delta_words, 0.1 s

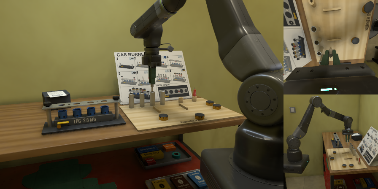R 46 180 979, 0 100 0, 30 0 -95, 12. Base. Camera 325, 0 24 97, 100 1 0

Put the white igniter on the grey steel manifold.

R left 42 up 7 near 29 tipaway 0 close 12 B500500500
